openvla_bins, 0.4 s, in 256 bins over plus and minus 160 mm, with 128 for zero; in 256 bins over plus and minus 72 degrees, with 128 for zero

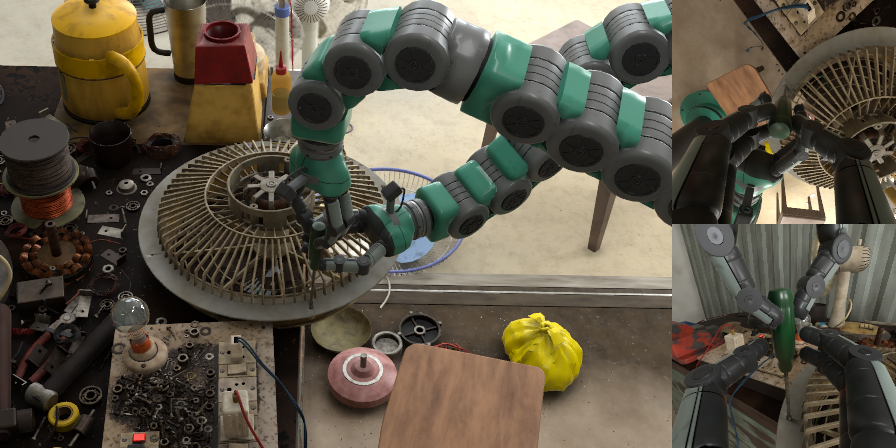R -23 40 1414, -87 29 -40, -49 -62 61, 31, tips 0 -24 145, 12 23 147, -12 23 147. L -27 9 1385, -5 74 67, -76 -46 46, 11, tips 0 14 144, 12 -15 146, -12 -14 146. Camera 1163, 3 -74 -67

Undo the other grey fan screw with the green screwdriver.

128 128 128 128 128 128 63 128 128 128 128 128 128 128 128 128 128 128 128 128 126 126 0 128 128 128 128 129 127 128 129 127
